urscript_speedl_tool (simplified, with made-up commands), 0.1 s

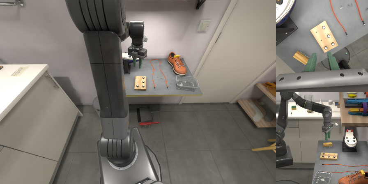R -4 423 611, 0 100 1, 88 0 -48, 31. Camera 608, 0 75 66, 100 0 0

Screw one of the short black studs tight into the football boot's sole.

speedl(in_tool([-0.032, 0.101, 0.077, 0.01, 0.00, -0.68]), a=5)
rq_move(183)
